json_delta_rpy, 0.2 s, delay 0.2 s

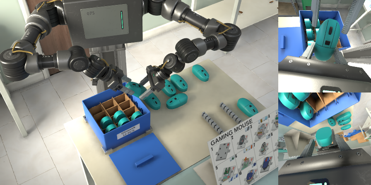R 421 62 1074, -1 70 -71, -100 -1 1, 68. L 421 113 1030, 0 -71 -70, -100 0 1, 60. Base. Camera 1390 -48 2078, -67 11 -73, 18 98 -2

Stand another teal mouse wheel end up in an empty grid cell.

{"right": {"position": {"x": -1.1, "y": 0.2, "z": -0.5}, "grip": 0.25}, "left": {"grip": 0.45}}
